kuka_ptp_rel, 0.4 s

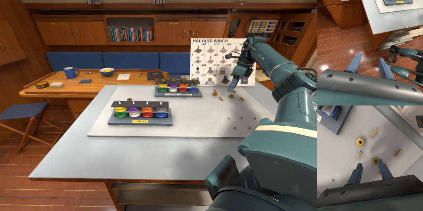R joints 101 85 -81 44 -98 100 -50, 326 -743 73, 13 2 -99, 15 -99 0, 46. L joints 128 77 -106 108 -55 78 -35, 419 279 172, 22 -54 -81, -93 -37 0, 50. Torso joints 251. Base. Head -40 33. Camera 97 -57 369, 64 -54 -55, -64 -77 0

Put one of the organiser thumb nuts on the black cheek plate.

R: PTP_REL {A1 -2.75, A2 -0.68, A3 -0.77, A4 -4.61, A5 2.14, A6 -3.53, A7 -2.61}
